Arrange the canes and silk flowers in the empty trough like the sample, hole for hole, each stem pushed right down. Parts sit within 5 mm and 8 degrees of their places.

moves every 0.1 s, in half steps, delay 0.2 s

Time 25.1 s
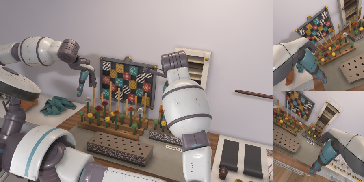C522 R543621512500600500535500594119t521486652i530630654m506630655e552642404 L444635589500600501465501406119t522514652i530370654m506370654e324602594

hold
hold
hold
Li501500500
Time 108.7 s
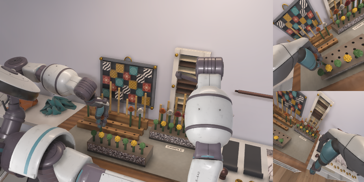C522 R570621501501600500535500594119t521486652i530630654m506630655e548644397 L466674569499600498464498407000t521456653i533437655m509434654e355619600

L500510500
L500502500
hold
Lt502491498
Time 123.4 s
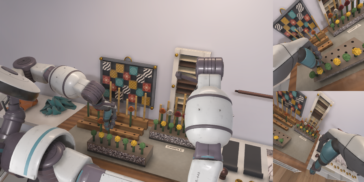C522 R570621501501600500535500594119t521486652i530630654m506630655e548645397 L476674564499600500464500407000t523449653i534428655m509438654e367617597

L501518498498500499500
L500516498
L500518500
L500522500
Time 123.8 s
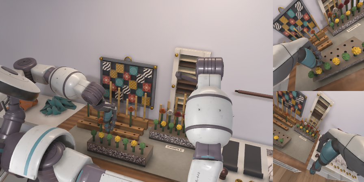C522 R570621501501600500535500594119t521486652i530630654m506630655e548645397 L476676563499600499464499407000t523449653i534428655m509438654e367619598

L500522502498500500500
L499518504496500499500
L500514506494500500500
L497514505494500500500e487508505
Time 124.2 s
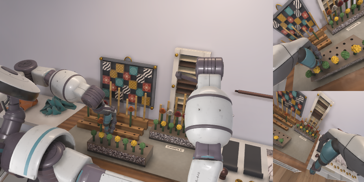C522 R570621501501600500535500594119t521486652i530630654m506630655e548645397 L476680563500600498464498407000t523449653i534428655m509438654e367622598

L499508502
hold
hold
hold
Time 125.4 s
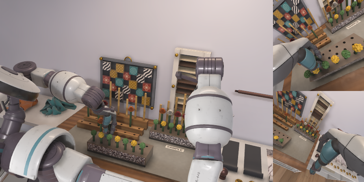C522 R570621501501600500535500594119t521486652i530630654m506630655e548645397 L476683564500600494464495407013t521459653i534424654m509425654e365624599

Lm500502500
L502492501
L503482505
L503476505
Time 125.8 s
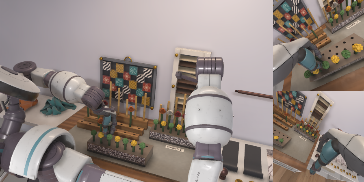C522 R570621501501600500535500594119t521486652i530630654m506630655e548645397 L476683564500600494464495407016t521460653i534423655m509423655e365624599

L503478505
hold
L500496502
hold
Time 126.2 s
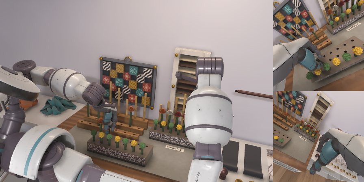C522 R570621501501600500535500594119t521486652i530630654m506630655e548645397 L476678565500600494464495407016t521460653i534423655m509424655e365622599

hold
Lt500498500i500502500m500502500
Lt500495500i500505500m500505500
Lm500505500
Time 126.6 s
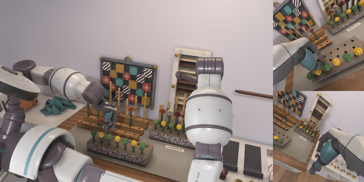C522 R570621501501600500535500594119t521486652i530630654m506630655e548645397 L476678565500600494464495407016t521460653i534423655m509424655e365622599

Lt500495500i500505500m500505500
Lt500495500i500505500m500505500
Lt500495500i500505500m500505500
Lt500499499i500501499m500501499
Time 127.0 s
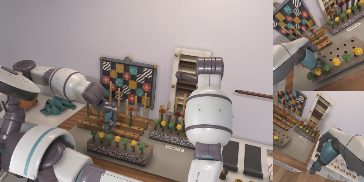C522 R570621501501600500535500594119t521486652i530630654m506630655e548645397 L476678565500600494464495407005t521455653i534429655m509429655e365622599

Lt500496498i499502499m499502498
Lt501493497i499503498m499504497
Lt501492497i499504498
hold
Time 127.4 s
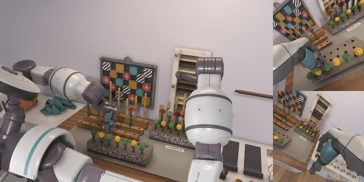C522 R570621501501600500535500594119t521486652i530630654m506630655e548645397 L476678565500600494464495407001t522453653i534430655m509431654e365622599

L500502500
L498504500t500495499i499503500
Lt500497500i499502500m500502500
hold
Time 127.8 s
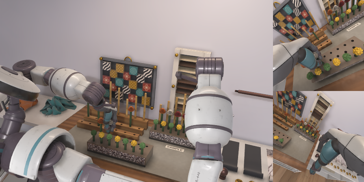C522 R570621501501600500535500594119t521486652i530630654m506630655e548645397 L476678565500600494464495407000t522451652i534431654m509432654e365622599

Lt500496499i499503499
Lm500502499
hold
Lt500499500i500501500m500501500
Lt500501500i500499500m500499500
hold
Lt500501500i500499500m500498500
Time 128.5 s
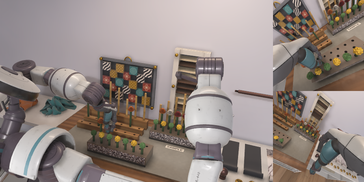C522 R570621501501600500535500594119t521486652i530630654m506630655e548645397 L476678565500600494464495407000t522452653i533431655m509432654e365622599

Lt500501500i500498500
Lt500503500i500496500m500496500
Lt500507500i500492500m500491500
Lt500510500i500489500m500488500
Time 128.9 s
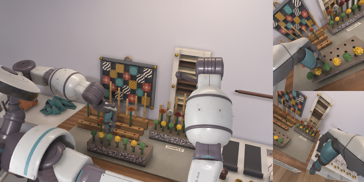C522 R570621501501600500535500594119t521486652i530630654m506630655e548645397 L476678565500600494464495407003t522453653i534429655m509430654e365622599

Lt500512500i500489500m500488500
Lt500512500i500490500m500490500
Lt500511500i500491500m500491500
Li500495500
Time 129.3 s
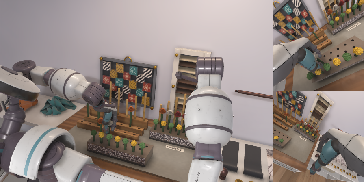C522 R570621501501600500535500594119t521486652i530630654m506630655e548645397 L476679565500600494464495407024t522463653i534418655m509419654e365622599

hold
hold
hold
L500496500
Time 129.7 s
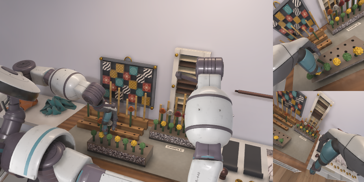C522 R570621501501600500535500594119t521486652i530630654m506630655e548645397 L476679565500600494464495407042t521473653i534410655m509410654e365622599

L500480500
L500460500
L500436500e492462494
L501422504e495452489
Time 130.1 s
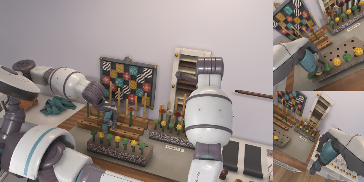C522 R570621501501600500535500594119t521486652i530630654m506630655e548645397 L476676565500600494464495407043t521473653i534410655m509410654e365622599

L497420521500498500500
L493430545500494500500
L484452578502484500500
L482470601502478500500e464488503
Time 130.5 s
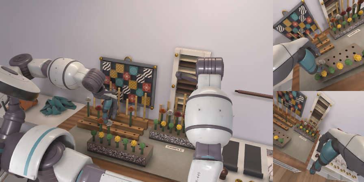C522 R570621501501600500535500594119t521486652i530630654m506630655e548645397 L476661568500600494465495407043t521474653i534410655m509410654e363614597

L480484610502472501500e470494503
L481488612504470501500e478494501
L480492610506466500500e484494500
L480494610507466502500e490498500
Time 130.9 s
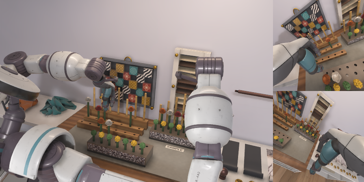C522 R570621501501600500535500594119t521486652i530630654m506630655e548645397 L472655588501600495480495402043t521474653i534410655m509410654e357611598

L480496610505468503500e496502501
L480498610504470501500e498500500
L482502603504474501500e496502501
L485502588506480500500e496502501
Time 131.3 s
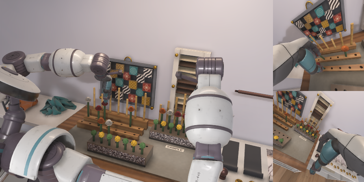C522 R570621501501600500535500594119t521486652i530630654m506630655e549645397 L468654610500600498503498400043t521474653i534410655m509410654e354611598

L489506565e496502501
L494508541504496499500
L497506519
hold
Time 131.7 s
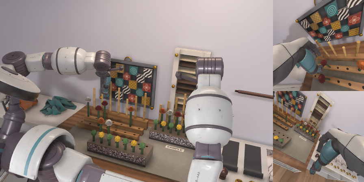C522 R570621501501600500535500594119t521486652i530630654m506630655e548645397 L465654627500600500515500401043t521474653i534410655m509410654e354611598

L500500500
L500500500500500500500
L500500500
hold
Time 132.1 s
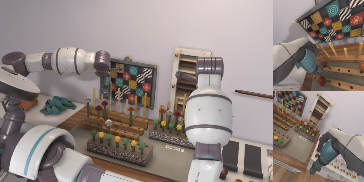C522 R570621501501600500535500594119t521486652i530630654m506630655e549645397 L464655628500600501515501401043t521474653i534410655m509410654e353612598

L500504498
L500522498
L500544500
L500570500
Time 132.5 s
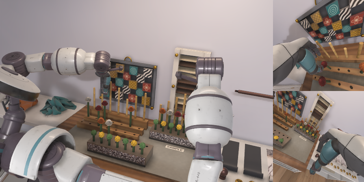C522 R570621501501600500535500594119t521486652i530630654m506630655e549645397 L464655628500600500515500401043t521474653i534410655m509410654e353612598

L500586500e497542511
L500590500e496538509
L500580500
L500560500
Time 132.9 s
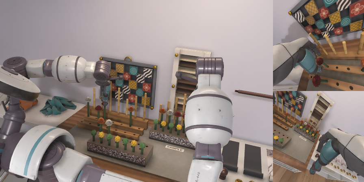C522 R570621501501600500535500594119t521486652i530630654m506630655e548645397 L464670628500600500515500401043t521474653i534410655m509410654e353619600

L500540500
L498520499
hold
L500498500
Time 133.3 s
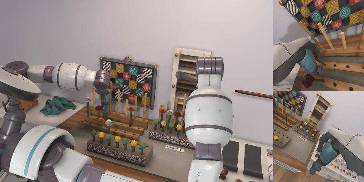C522 R570621501501600500535500594119t521486652i530630654m506630655e549645397 L464681628500600500515500401043t521474653i534410655m509410654e353625601

hold
Lt500498500i500502500m500501500
Lt500495500i500505500m500504500
hold
Lt500496500i500505500m500504500
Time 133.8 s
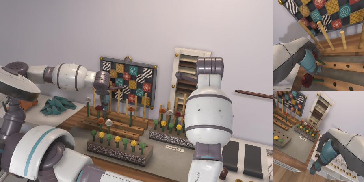C522 R570621501501600500535500594119t521486652i530630654m506630655e549645397 L464681628500600500515500401041t521473653i534411655m509410654e352626602

Lt500497500i500505500m500504500
Lt500497500i500505500m500504500
Lt500497500i500505500m500504500
Lt500497500i500505500m500504500
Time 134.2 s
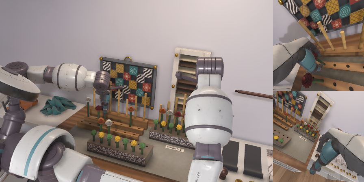C522 R570621501501600500535500594119t521486652i530630654m506630655e549645397 L464681628500600500515500401030t522468653i534418655m509416654e352626602

Lt500497500i500505500m500504500
Lt500496500i500505500m500504500
Li500505500m500504500
Lt500496500i500505500m500504500
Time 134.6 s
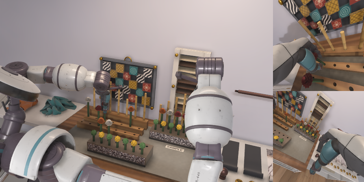C522 R570621501501600500535500594119t521486652i530630654m506630655e549645397 L464681628500600500515500401021t522464653i534424655m509421654e352626602

Lt499496500i500505500m500504500
Lt499496500i500506500m500504500
Lt500496500i500506500m500504500
Lt500496500m500504500
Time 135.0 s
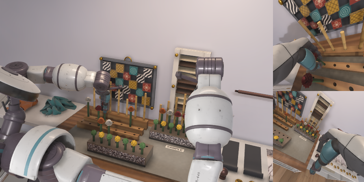C522 R570621501501600500535500594119t521486652i530630654m506630655e549645397 L464681628500600500515500401011t521460653i534430655m509425654e352626602

Lt500496500m500504500
Lt500496500m500504500
Lt500501500i500501500m500501500
Lt500497499i499503499
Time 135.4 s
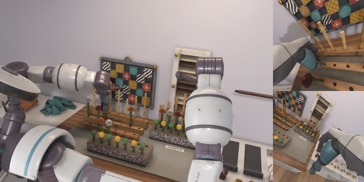C522 R570621501501600500535500594119t521486652i530630654m506630655e549645397 L464681628500600500515500401003t521456653i534435655m509430654e352626602

Lt500493498i499504499m500502499
Lt501490497i499505498m500503498
L500496500t501494498i500502499m500502498
L500480500
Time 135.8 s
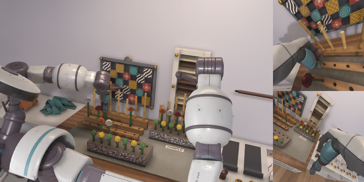C522 R570621501501600500535500594119t521486652i530630654m506630655e549645397 L464681628500600500515500401001t521455653i533436655m509430654e352626602

L500458500e501476498
L500432500m500503499e500460492
L503418495500502500500e506456490
L517424467500506500500e512458489
